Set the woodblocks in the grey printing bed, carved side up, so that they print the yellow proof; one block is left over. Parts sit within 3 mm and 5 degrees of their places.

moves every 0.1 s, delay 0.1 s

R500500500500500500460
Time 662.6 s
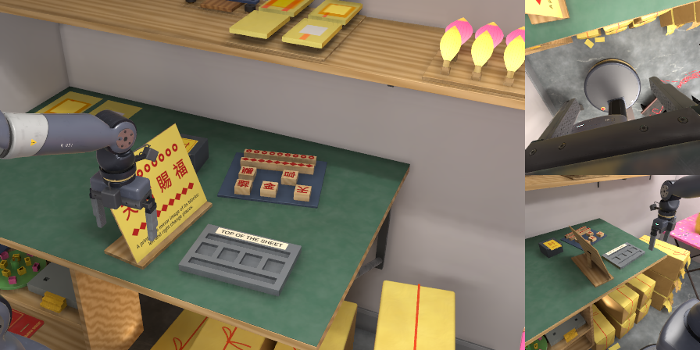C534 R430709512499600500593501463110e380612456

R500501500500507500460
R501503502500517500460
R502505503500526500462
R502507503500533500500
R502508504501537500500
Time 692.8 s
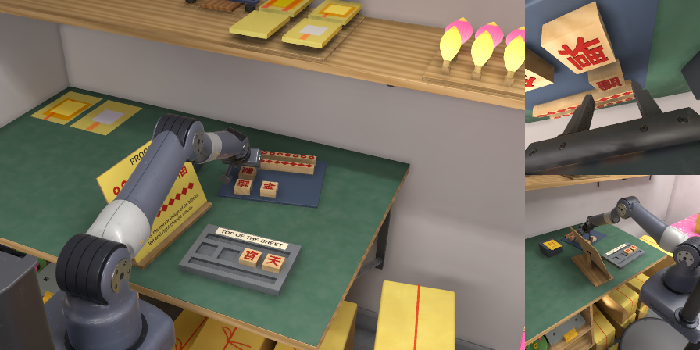C534 R490768666515573566402500522059e454681560

R500507498
R500504499
hold
hold
R500498499500500500477
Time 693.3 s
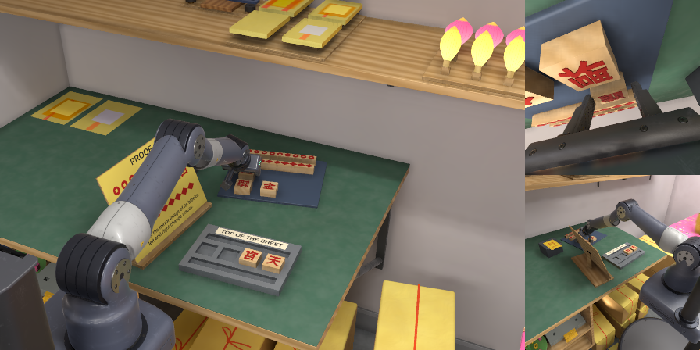C534 R490772666515573566402500522059e455684561

hold
hold
R500499499
hold
hold
hold
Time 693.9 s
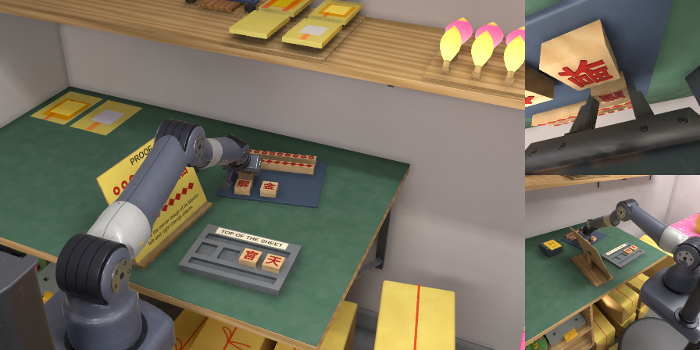C534 R490772666515573566402500522045e455684561

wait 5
R500499498
hold
hold
hold
R500488499
R500477499500499500500
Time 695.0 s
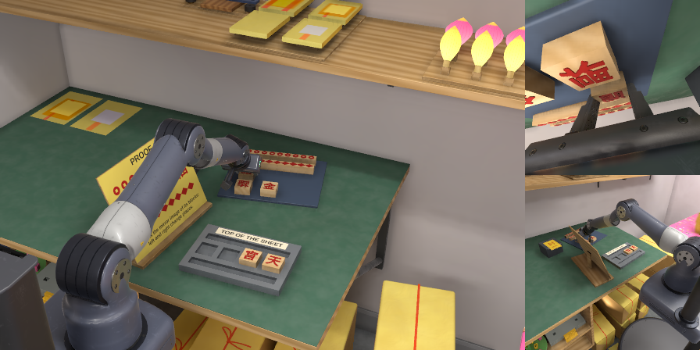C534 R490772666515574566402500522045e455682560

R499470496500496500500
R499469493500492500500
R497477488500487500500
R496485484500483500500
R495491482500482501500
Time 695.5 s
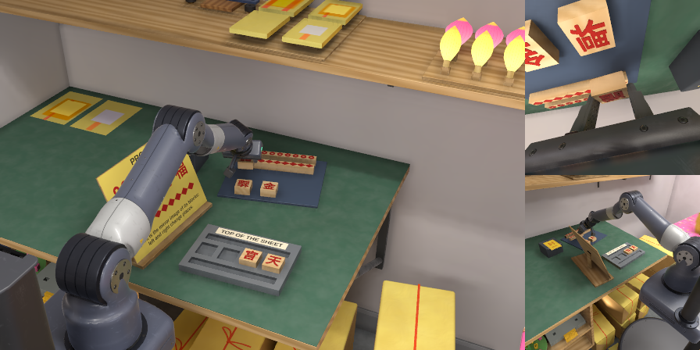C534 R489759663507574567401500510045e456672557

R496493480500481500500
R495496480500481500500
R495497479500481500500
R495497479500481500500
R495498479500481500500
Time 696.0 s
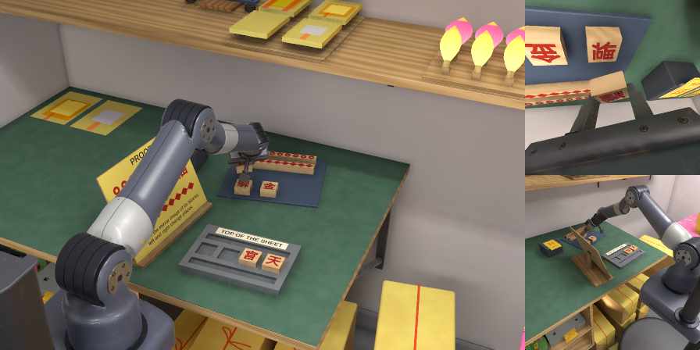C534 R486755652481573565404500472045e463667551

R495499479500481500500
R495499478500481500500
R495500478500481500500
R496500477499481500500
R495500478499481500500
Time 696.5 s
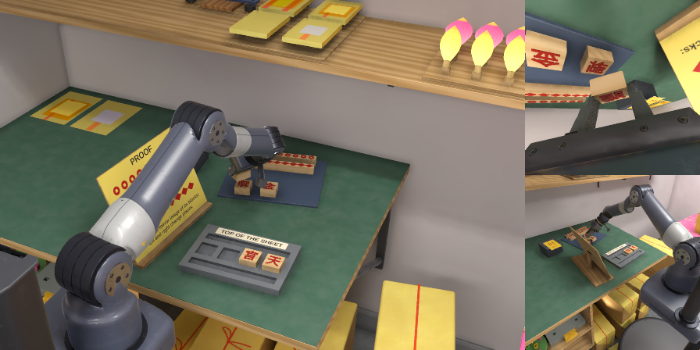C534 R483755642462573556418500443045e467668548

R496500478500482501500
R496501477500482501500
R496500477500481500500
R496499478500481500500
R496500477500481500500
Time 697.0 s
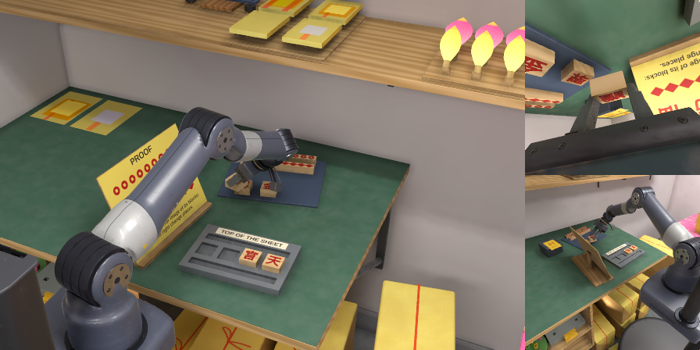C534 R481756630444573539442500418045e471671547

R496501477500482500500
R496500477500481500500
R497500477499481500500
R497500477499481500500
R497500477500482500500
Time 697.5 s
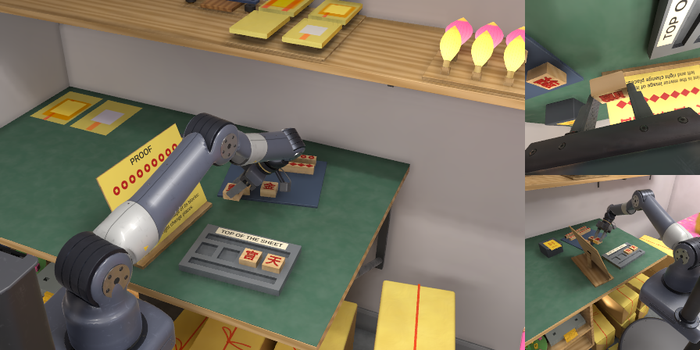C534 R479756618434573517475500403045e473674547

R497500477500482500500
R498500477500481500500
R498500476500481500500
R498500476499481500500
R498500476499481500500
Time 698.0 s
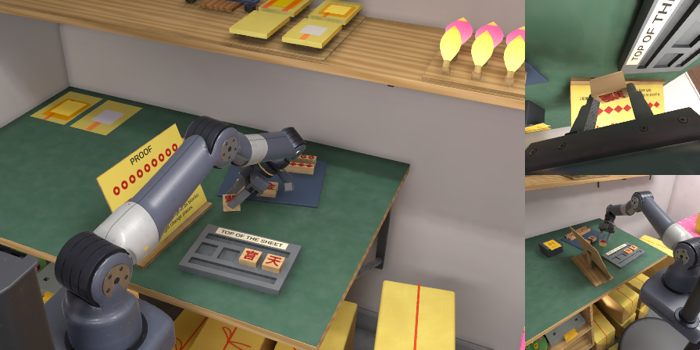C534 R478757606432573494510500400045e473676548

R498500477500481500500
R498499477500481500500
R499499477500481500500
R500500477499481500500
R500500478499482500500
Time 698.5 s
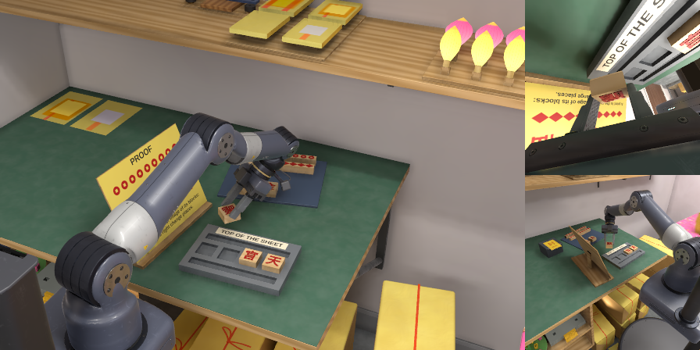C534 R477757592440573468548500412045e470674549

R499500478500482500500
R500500477500481500500
R501500477500481500500
R500500478500481500500
R500499478500481500500
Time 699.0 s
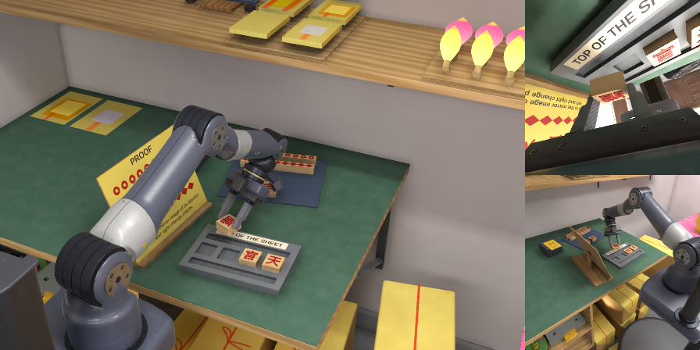C534 R478758581453573451572500431045e467670549

R501500479500482500500
R501500479500482500500
R501500483499485499500
R501499487500488499500
R500499492500493500500
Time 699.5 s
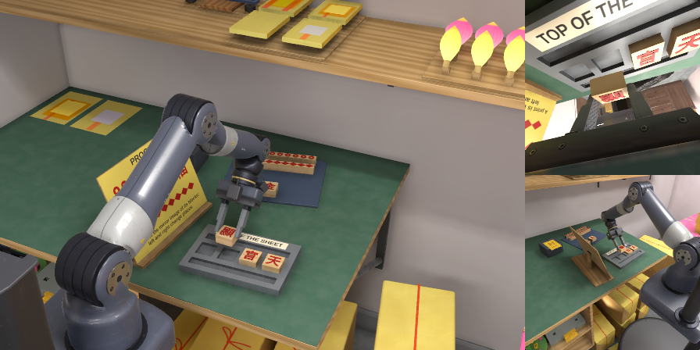C534 R478758571472573438591500458045e462663549

hold
hold
hold
R500507499
R500515498
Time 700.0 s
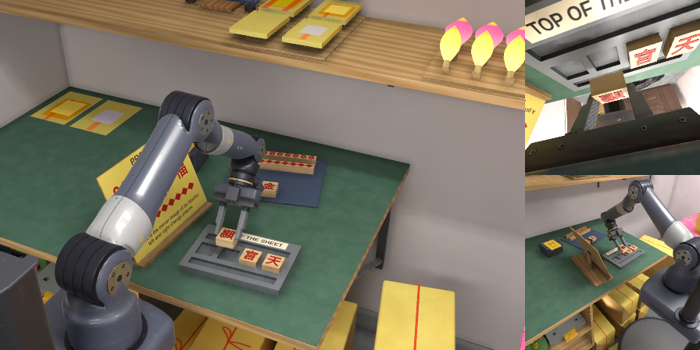C534 R478758569476573436593500464045e461662549

R500518498
R500516499501500500500
R500513499
R500509500
R499507499
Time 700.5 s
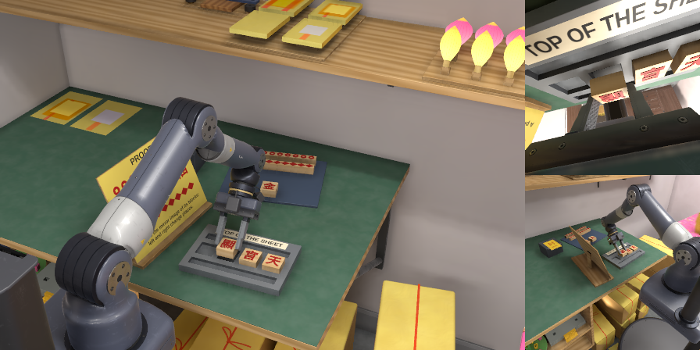C534 R478766569475573436593500464045e462666551

R499506499
R500506499
R500507499
R500504499
hold
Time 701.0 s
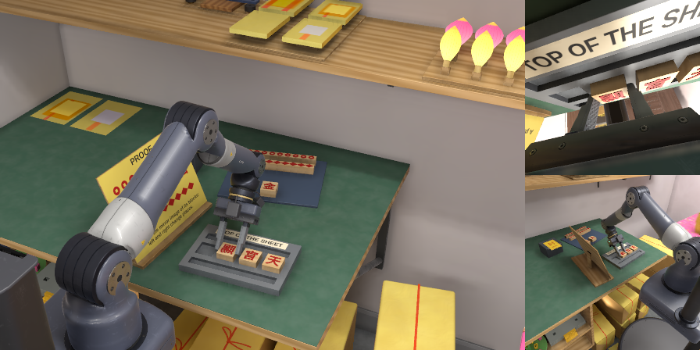C534 R478770569475573436593500464045e463669552

hold
R500501499500500500510
R500501499500500500507
hold
hold
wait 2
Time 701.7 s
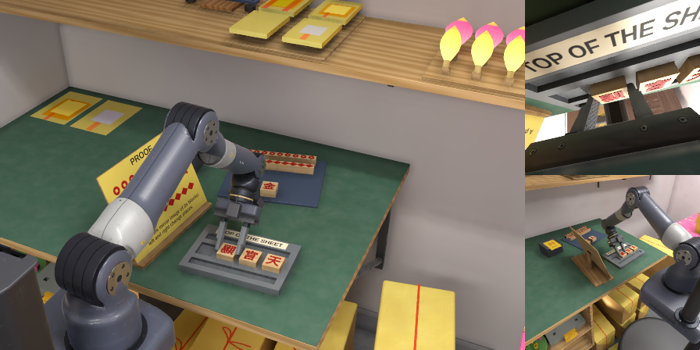C534 R478770569475573436593501464045e463669552

hold
hold
R500494499
R500485499
R500476506503500499500
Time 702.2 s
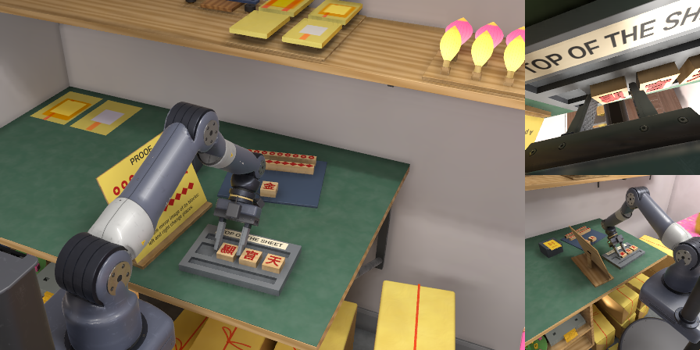C534 R478770569475573436593500464052e463669552

R502470519507499497500
R504474534512497495507
R506486548517496494500
R506496555519496494500
R507501559521496493500
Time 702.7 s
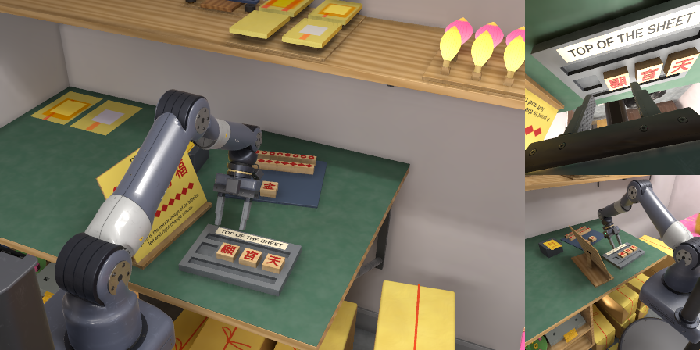C534 R480758583482584449595500467059e459661550

R507503558521496494500
R506503559521496494500
R506503560522496494500
R507502559522496495500
R507502559522496495500
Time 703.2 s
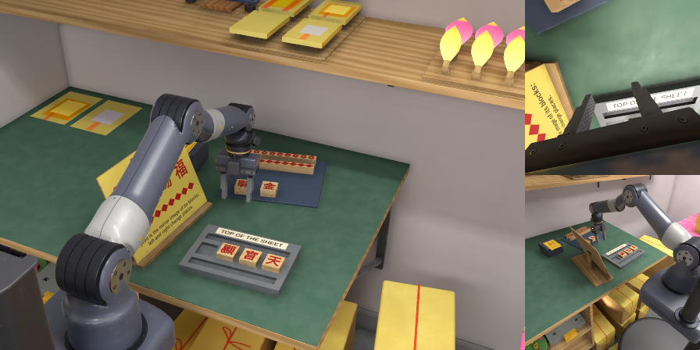C534 R483759615496599484597500475059e455666554

R506502561522495495500
R505501554519496496500
R505500542516497497500
R503500527511498498500
R501500511
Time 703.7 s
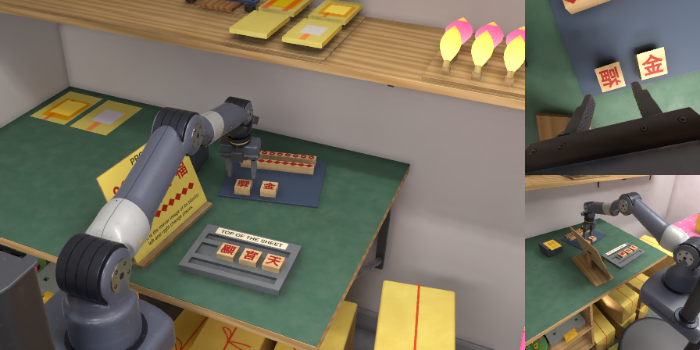C534 R486760645503598519598500482059e454676559

R501501502502500499500
R501500499
hold
hold
R500507498500500501500
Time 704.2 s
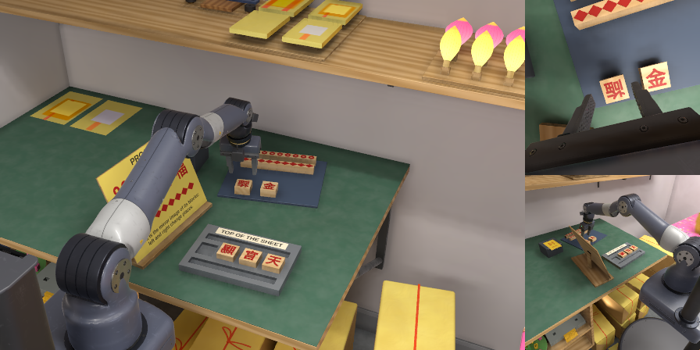C534 R487760648505597524598500483059e454677559

R500515498
R500519499
R500518499
R500516499
R500513499
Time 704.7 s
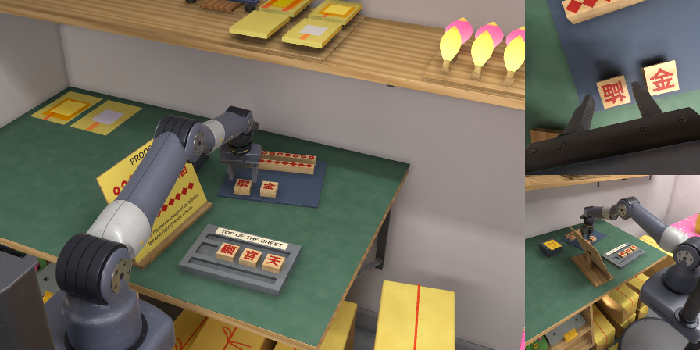C534 R487768648504597524598500483059e455681560

R500510499
R500506499
hold
hold
R500499499500500500477
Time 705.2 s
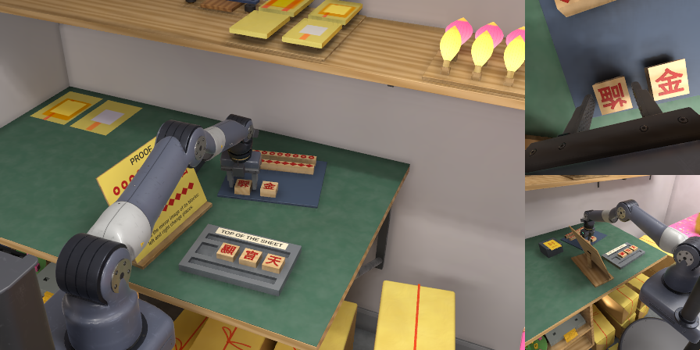C534 R487773648504597524598500483059e455685561

hold
hold
hold
hold
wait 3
R500491499
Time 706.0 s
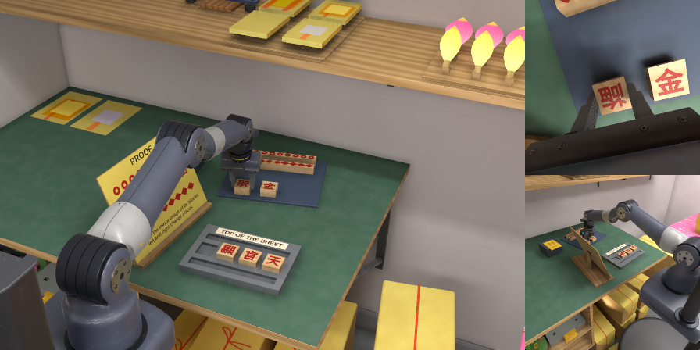C534 R487773648504597524598500483045e455685561

R500481498
R499469494500497500500
R496464488500493500500
R492469473500485500500
R487482459499477500500
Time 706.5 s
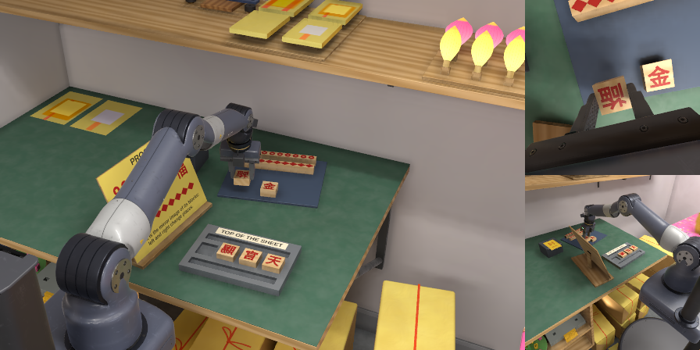C534 R486762646503597524599500488045e455674558

R485491451499473500500
R484497450499473500500
R484501450499474500500
R484502450500473500500
R484503449500472500500
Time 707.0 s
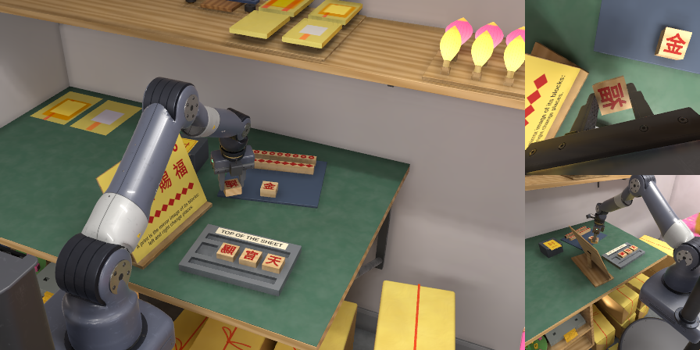C534 R478757621492597523594500533045e454651546

R484503450499473500500
R484503449499473500500
R484502449499473500500
R485502449499473500500
R486502452499474500500
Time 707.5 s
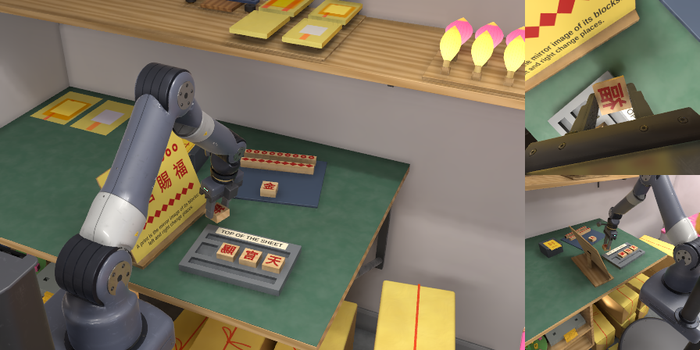C534 R469759594482597516566500575045e453639535

R488502460500479501500
R491501469500484501500
R495500483500491500500
hold
R500500500
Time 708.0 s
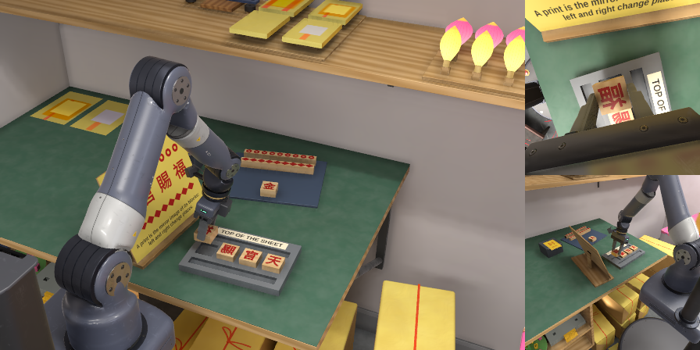C534 R464760576477597509537500593045e452633529

hold
hold
hold
R500506499
R500513498500499500500
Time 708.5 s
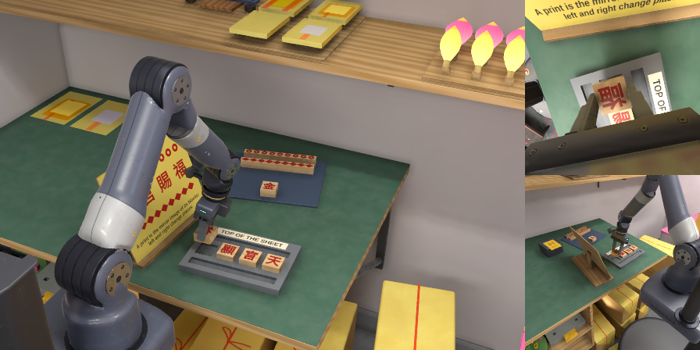C534 R464760576478597509537500593045e452634529

R500516498
R500514499500500500500
R500512499
R500509499
R500507499
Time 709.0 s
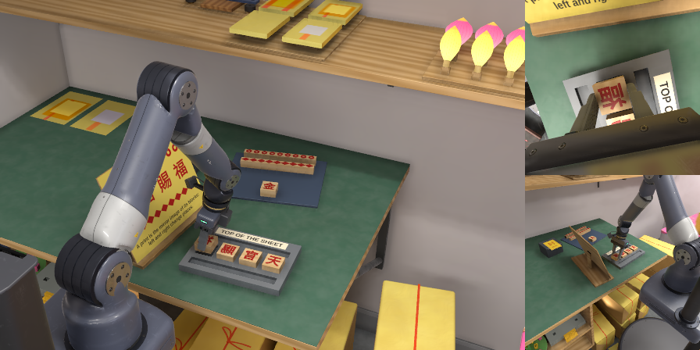C534 R464768575477597509536500593045e455638533

R500506499
R500505499
R500506499
hold
hold
